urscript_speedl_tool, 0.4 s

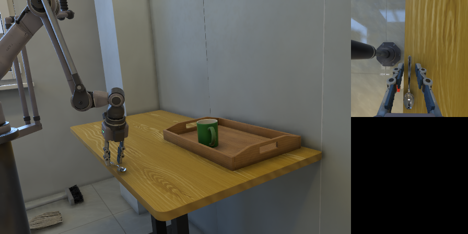R -244 328 931, -22 94 27, 86 6 50, 30. Camera 1078, -2 21 98, 100 9 0

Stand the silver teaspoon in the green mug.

speedl(in_tool([-0.005, 0.001, 0.003, 0.05, 0.00, 0.02]), a=5)
rq_move(183)
